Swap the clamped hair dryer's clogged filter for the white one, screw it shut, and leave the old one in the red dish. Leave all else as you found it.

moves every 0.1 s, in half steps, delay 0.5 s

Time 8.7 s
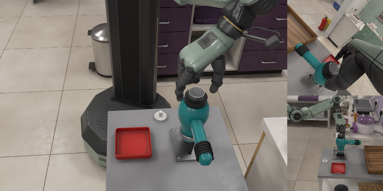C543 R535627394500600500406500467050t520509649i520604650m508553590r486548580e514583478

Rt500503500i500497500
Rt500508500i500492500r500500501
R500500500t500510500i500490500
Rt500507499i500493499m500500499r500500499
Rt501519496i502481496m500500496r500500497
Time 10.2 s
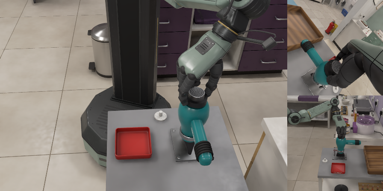C543 R535630394500600501416500445032t520521649i519591650m508553582r487549573e511590484

R498500500498424498500
R498500500500426498500r500502499
R500500500500428498500
R500500500500428498500
R498500500500428498500
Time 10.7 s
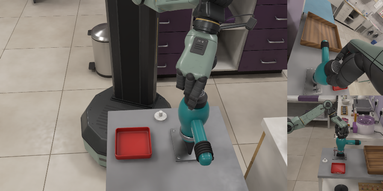C543 R535630394500600500479500402033t520521649i519591650m508554576r486550569e499602494

R498500500500428498500
R500500500500428498500
R500500500502426498500t501535491
R498500500502426498500
R498500498502424498500
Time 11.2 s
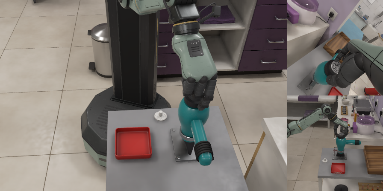C543 R535630394499600500540500408032t520521649i519591650m508554576r486552568e489605494

R500500498502424498500
R500500500502424498500
R500498500502424500500
R500498498502430500500
R500498498502438498500
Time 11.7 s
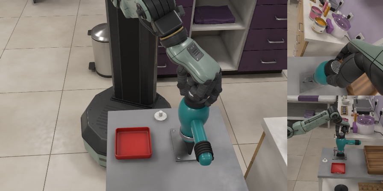C543 R535630394500600499590500456032t520521649i519591650m508554576r486552568e485598482

R498498500502444500500
R500498500502454500500
R500498500502466500500
R500498500500484500500
R500498500500496500500
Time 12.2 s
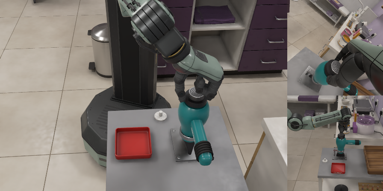C543 R535630394500600499598500522032t520521649i519591650m508554576r486552568e487582465

hold
hold
R500500498500502500500t501525495i504475495
R500500498500504500500t500507499i501493499
Rt500499500i499500500
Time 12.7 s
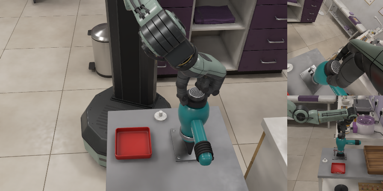C543 R535630394500600499589500546032t520521649i519591650m508554576r486552568e490572459

R500500500500504500500i499500500
R500498500500522500500t500499500i499500500
R500500500502542500500i500501500
R500500502502554500500t500497500i500503500
R498500502500560500500t500493500i500507500m500499504r500498504
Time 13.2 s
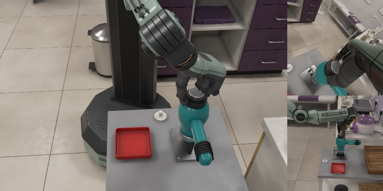C543 R535630394500600500589500545034t520520649i520593650m508554576r486552568e490572459

R500500502500566500500t500493500m500500507r500499506
R500502500500574500500t500497500i500502500m500500507r500499506
R500502500498576500500m500500507r500499506
R500500502498576500500t500502500m500499506r500498505
R502500502500576500500m500499505r500498504
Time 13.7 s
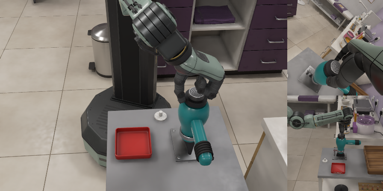C543 R535630393500600500600500507041t519516649i519597650m508553577r487552569e486586469

R502502502500574500500m500500503
R500502500498572502500
R500502500498572502500r500500501
R502500500500570502500
R502500500500568502500
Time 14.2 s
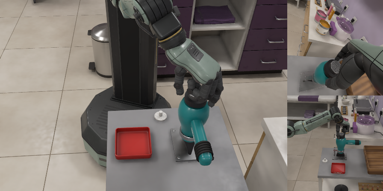C543 R535630394500600501579500439044t519513649i519599650m508552588r487549578e486601486

R502500500500570502500
R502502502500572502500
R502502500500574502500
R502502500500574504500
R500500500502576504500
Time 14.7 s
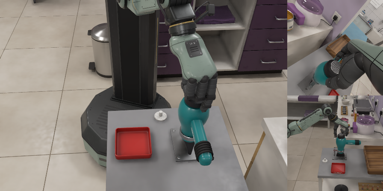C543 R535630393501600500523500403044t519513649i519599650m508553589r487548580e491605495

R500500500502576502500
R502500500502576502500
R502500500502578504500
R500498500502574504500t500502500i500498500
R500498502502558502500t500505500i500495500
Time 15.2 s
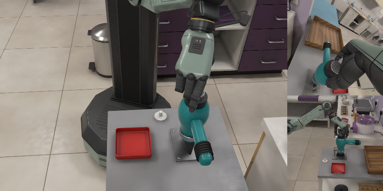C543 R534630394501600500454501411043t519513649i519599650m508553590r487548580e501601492

R500498502502538502500t500508500i500492500
R500498500502518502500t500510500i500490500
R500498500500502500500t500501500i501498500
R500498500500478500500t501507499i501492499m500500498r500500498
R500500500500454500500t502514498i502486498m500500496r500500496
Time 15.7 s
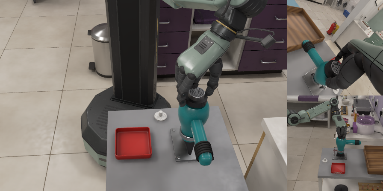C543 R535630393501600499408501460041t519515649i519597650m508553590r487548580e513586481

R500500502500436500500t501517497i502482497
R498500502500426500500m500500496r500500496
R498500500500424500500t500518497i502480497m500500496r500500497
R498500500500424500500m500500496r500500497
R498500500500422498500i503481497m500500496r500501497
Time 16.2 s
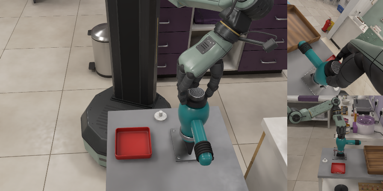C543 R535630393500600500413500452033t520520649i519592650m508553587r487548578e512588482

R498500502500422498500
R498500502498424498500m500500496r500501497
R500500500500426498500
R500500500500428498500m500501497r500501497
R498500500500428498500
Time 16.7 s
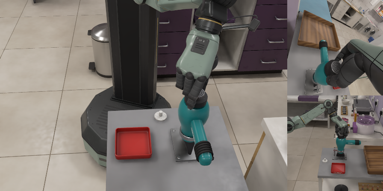C543 R535630393500600501467500406033t520520649i519591650m508553581r487549572e500602493

R498500500500430498500
R498500500502430498500r500501499
R498500500502428498500
R500500500502428498500
R500500498502426498500
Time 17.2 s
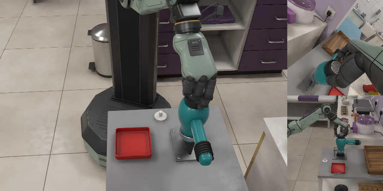C543 R535630394499600499536500407033t520520649i520591650m508554576r486550568e490605494

R498500498502424498500
R498500498502424500500
R500500498502422500500
R500498498502426500500
R498498498502434500500
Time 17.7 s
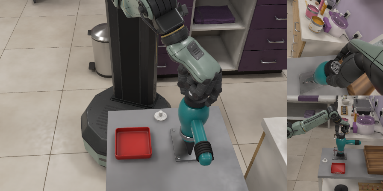C543 R535630394500600499590500457033t520520649i520591650m508554576r486551567e486599484

R500498500502440500500t499516497i502484497
R500498500502450500500t499507499i500493499
R500498500502462500500t500499500i500501500
R500498500502478500500
hold
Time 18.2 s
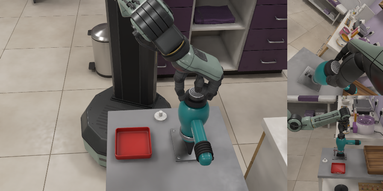C543 R535630394500600499598500518033t521520649i520591650m508554576r486551567e487583467

R500500500502518502500t499499500i500501500
R498500500500542500500t499498500i500502500
R498500502500556500500t499494500i500506500m500499503r500499502
R498500502500562500500t499495500i500506500m500499507r500499506
R500500502500566500500t500497500i500503500m500498509r500497508
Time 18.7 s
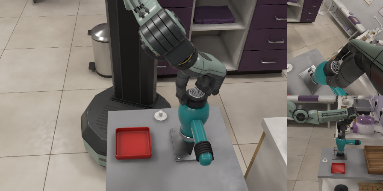C543 R535630394501600500589500546036t521518649i520593650m508554576r486551567e490572459

R500502502500572500500m500500507r500498508
R502502500500576500500t500501500i500499500m500500506r500499506
R500500500500576498500r500500504
R500500502500576500500
R500500502500574500500m500500501
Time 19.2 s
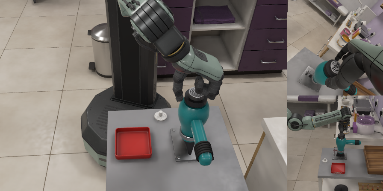C543 R535630394500600500599500489044t520513649i520599650m508552584r487549574e486589472

R502500500498572500500
R502502500498572502500
R502502500500570502500
R500502500500570502500
R500500500500570502500
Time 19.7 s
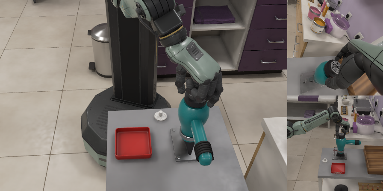C543 R534630394501600501572500431043t520514649i520599650m508552589r487548579e486602488

R502500500500572502500
R502502500500572504500
R502502500500574504500
R502500500500576502500
R500500500502576502500
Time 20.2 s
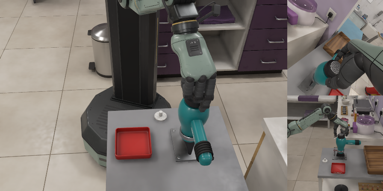C543 R534630394502600500505500400043t520514649i520599650m508552589r487548579e492605495

R500500500502578502500
R502500500502578502500
R502500500502576504500t500501500i500499500
R500498502502560504500t500504500i500496500
R498496502502542502500t500508500i500492500
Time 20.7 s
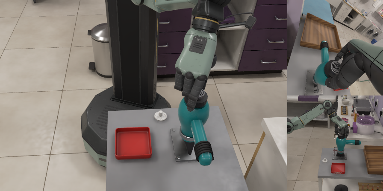C543 R535630394502600499438501422043t520514649i520599650m508552589r487548579e503599491

R498498502502522500500t500510500i500490500
Rt499500500i500499500
Rt500505499i500494499m500500499r500500499
Rt500512498i501488498m500500496r500500496
Rt501518497i502483497
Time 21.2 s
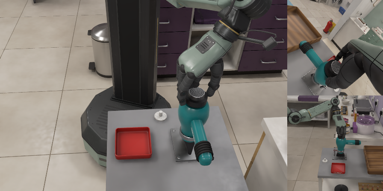C543 R535630394500600499406500466035t520519649i520593650m508552589r487548579e514585479

R500498500500482500500m500500496r500500496
R500498500500460500500t501519497i502481497m500500496r500500497
R500498500500440500500m500500496r500500497
R500500500500428500500m500500496r500501497
R500500500500424500500m500500496r500501497
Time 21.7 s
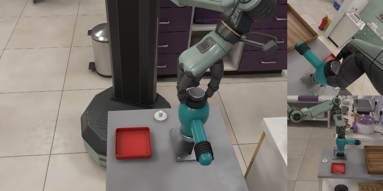C543 R535630394500600500406500467033t520520649i520592650m508552586r487548576e514584479

R500500500500424500500
R500500500500424498500m500501497r500501497
R498500500500422498500
R498500500498424498500
R500500500500426498500m500501499r500502499
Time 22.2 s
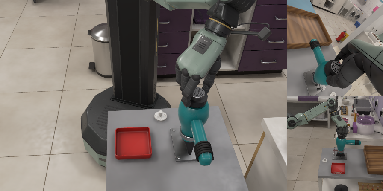C543 R535630394499600501444500417033t520520649i519592650m508552579r487549571e505597489

R500500500500428498500
R500500500500430498500
R500500500500428498500
R500500500502428498500
R498500500502428498500
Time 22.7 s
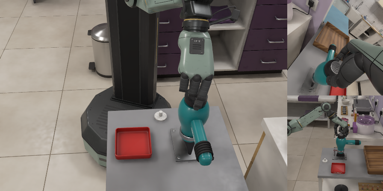C543 R535630394499600500506500400034t520520649i519591650m508553577r487551568e494605495

R498500500502426498500
R500498500502426498500
R500500500502424500500
R500500500502422500500
R500500500504422498500
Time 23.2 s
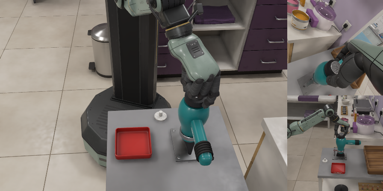C543 R535630394499600499568500427034t520520649i519591650m508554576r487552568e487603489

R498498498504426500500
R500498498502432500500
R500498500502438500500t499517497i502484497
R500498500502450500500t499508499i501493499
R500498500502462500500t499500500i500501500
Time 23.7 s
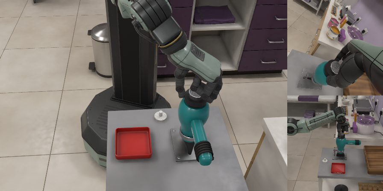C543 R535630394500600499600500491034t521520649i519591650m508554576r487552568e486591473

R500498502502476500500t499499500
Rt499499500
R500500500502514502500t499499500i500501500
R498500500502540502500t499498500
R498500502500554500500t499495500i500505500m500499502r500499502
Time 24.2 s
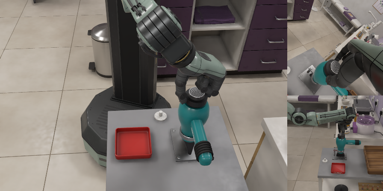C543 R535630393501600499590500544036t522519649i519593650m508554576r487552568e489574460

R498500504500562500500i500505500m500499506r500498506
R500500502500566500500t499497500m500498509r500499506
R500502502500572500500i500501500m500499509r500499507
R500502502500576500500t499500500m500500507r500499506
R500502500500576500500r500498505
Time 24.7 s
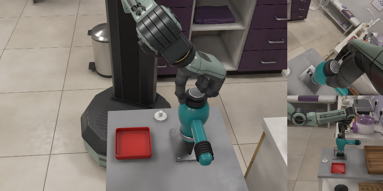C543 R535629393500600500597500523040t521516649i519595650m508554576r487552568e487581465

R500500500500576500500
R502500502500574500500m500500501
R500500500498574502500
R500502500498574502500
R502502500500572502500
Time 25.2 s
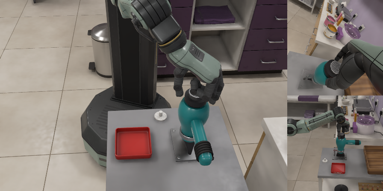C543 R535630393500600501589500455044t519513649i519599650m508552589r487549578e485598482

R502502502500572502500
R502500500500574502500
R500502500500574502500
R500500500500574504500
R502500500500574504500
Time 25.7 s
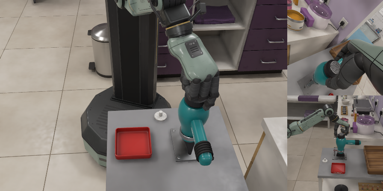C543 R535629394501600501538500408043t519513649i519599650m508552589r487548579e489605493

R502500500500576502500
R502500500502578502500
R502500500502578504500
R502500500502576504500
R500500500502574502500t500501500i500499500
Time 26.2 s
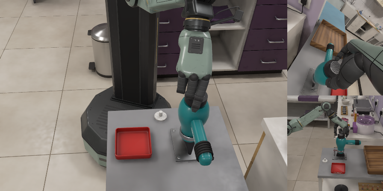C543 R535629394501600500462500407043t519513649i519599650m508552589r487548579e499602494

R500498500502560502500t500505500i500495500
R498498502502540502500t500508500i500492500
R498498502502520502500t500511500i500490500
R500498502502504502500t500500499i500499500
R500498500500480500500t501506499i501494499m500500498r500500499
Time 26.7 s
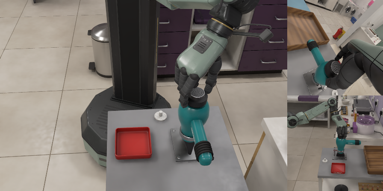C543 R535630393501600499413501450043t519513649i519599650m508552589r487548579e511589483

R500500500500456500500t501512498i502487498m500500496r500500496
R498498502500438500500t501517498i502483497
R500498502500428498500m500500496r500500496
R500500500500424498500t500518497i502481497m500500496r500500497
R498498500498422500500m500500496r500500497
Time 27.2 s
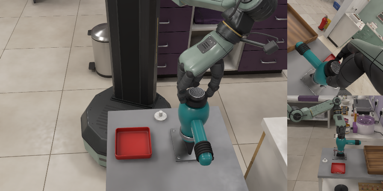C543 R535630393500600500408500462035t520519648i519593650m508552589r487548579e513585480

R498498500498422500500m500500496r500501497
R500500500500422498500m500500496r500501497
R498500500500424498500
R498498500500426498500m500501497r500501497
R500500500500426498500
